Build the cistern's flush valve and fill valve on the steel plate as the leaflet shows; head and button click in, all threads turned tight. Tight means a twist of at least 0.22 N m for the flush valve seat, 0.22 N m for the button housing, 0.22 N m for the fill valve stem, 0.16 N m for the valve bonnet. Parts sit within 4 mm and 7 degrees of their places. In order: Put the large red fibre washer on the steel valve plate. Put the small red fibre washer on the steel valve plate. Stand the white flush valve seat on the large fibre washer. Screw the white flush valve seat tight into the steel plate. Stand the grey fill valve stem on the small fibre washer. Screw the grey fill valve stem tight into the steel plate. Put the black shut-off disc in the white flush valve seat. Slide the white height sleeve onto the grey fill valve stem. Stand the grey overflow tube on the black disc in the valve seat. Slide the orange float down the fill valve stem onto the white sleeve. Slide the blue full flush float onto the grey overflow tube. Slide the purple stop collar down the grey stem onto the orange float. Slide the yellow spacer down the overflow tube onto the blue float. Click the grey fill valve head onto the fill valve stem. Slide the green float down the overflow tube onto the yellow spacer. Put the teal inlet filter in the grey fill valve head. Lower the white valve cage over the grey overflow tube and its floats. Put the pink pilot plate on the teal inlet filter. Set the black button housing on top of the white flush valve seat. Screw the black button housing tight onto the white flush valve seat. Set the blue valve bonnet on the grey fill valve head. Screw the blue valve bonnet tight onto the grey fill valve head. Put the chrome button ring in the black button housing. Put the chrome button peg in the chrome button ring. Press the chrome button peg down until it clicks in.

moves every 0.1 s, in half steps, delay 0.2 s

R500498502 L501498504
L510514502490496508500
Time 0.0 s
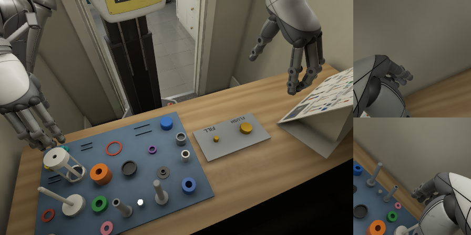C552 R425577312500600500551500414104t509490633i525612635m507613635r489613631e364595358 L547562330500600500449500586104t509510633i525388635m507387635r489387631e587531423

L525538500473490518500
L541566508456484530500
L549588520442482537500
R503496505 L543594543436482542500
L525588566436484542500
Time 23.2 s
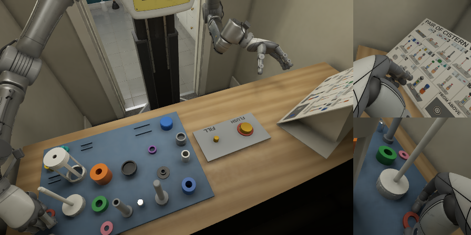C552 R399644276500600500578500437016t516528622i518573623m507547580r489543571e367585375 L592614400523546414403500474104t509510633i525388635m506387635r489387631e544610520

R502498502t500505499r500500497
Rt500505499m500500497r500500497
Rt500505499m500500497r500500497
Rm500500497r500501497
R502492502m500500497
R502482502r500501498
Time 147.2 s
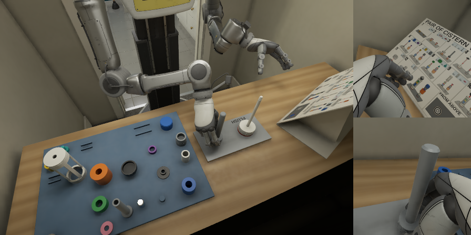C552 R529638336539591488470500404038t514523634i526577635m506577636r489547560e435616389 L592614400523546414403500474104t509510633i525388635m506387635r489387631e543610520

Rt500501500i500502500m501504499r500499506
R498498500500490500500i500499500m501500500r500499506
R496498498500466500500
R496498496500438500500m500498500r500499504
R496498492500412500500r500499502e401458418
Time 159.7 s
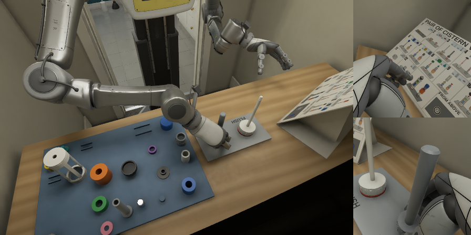C552 R529638335531592525562501422032t514524634i526572636m506573635r489547560e409587352 L592614400523546414403500474104t509510633i525388635m506387635r489387631e543610520

R501500514498610498500t501514497e588600607
R503500514498610500500t501513497e614578598
R505498514500608500500t501513497e633556591
R507498514500608500500t501513497e643534583
R508498512498600502500t501513497e639512571
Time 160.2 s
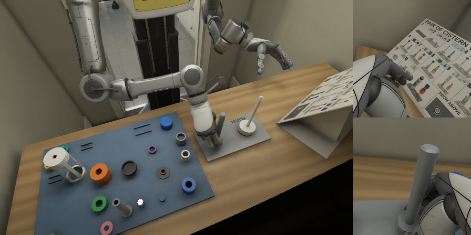C552 R529638336540591492481500402032t514524634i526572636m506573635r489547560e424608374 L592614400523546414403500474104t509510633i525388635m506387635r489387631e543610520

R510498512498584502500t501513497e619492542
R508498510500556502500t501513497i499490497e578482513
R506498506500528502500t500512498e540486497
Rt500511498i498488497m500490497
Rt500511498
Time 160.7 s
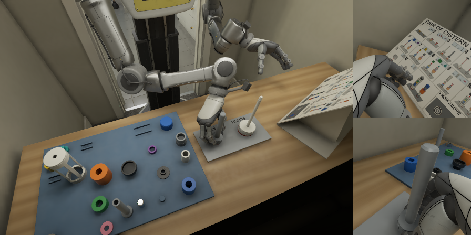C552 R529638336525591468422499437032t515526633i527573636m507575635r489547560e454611387 L592614400523546414403500474104t509510633i525388635m506387635r489387631e543610520

Rt500511498
Rt500506499i499494499m500495499
Rt500499500i501500500m500499500e500496492
Rm500501500
Rt500499500i500500499
Rt500499500m500500499
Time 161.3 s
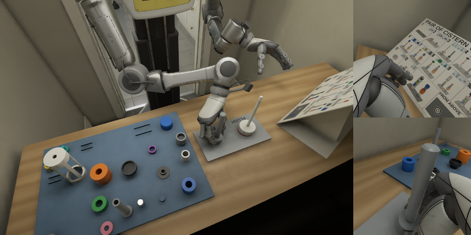C552 R529638337524591468422499438035t514525634i527576637m506577636r489547560e454610386 L592614400523546414403500474104t509510633i525388635m506387635r489387631e543610520

Rt500498500i499500500
Rt499495500i499503500m500503500
Rt499497500m500503500
Rt500499500i500502499
hold
R496498500500486498500
